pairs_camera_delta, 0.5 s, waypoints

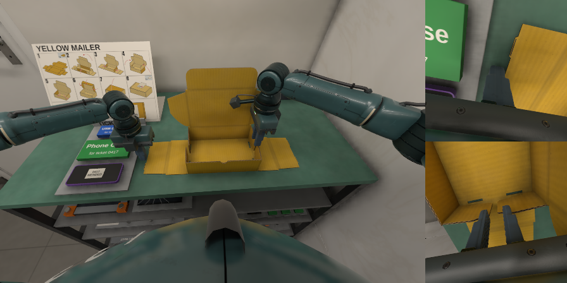R 145 -8 561, -1 69 73, -6 -73 68, 21. L -240 51 587, 0 69 73, 100 -5 5, 0. Base. Head 3 47. Camera 1259, 0 -68 -74

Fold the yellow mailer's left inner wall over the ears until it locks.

R: position x=+1 y=+9 z=+12 rotation rx=-0.5 ry=+0.1 rz=+0.0 grip=+2 | L: position x=+10 y=+0 z=+3 rotation rx=-0.1 ry=-0.1 rz=+0.0 grip=+1 | base forward=+0 left=+0 turn_left=+0.0
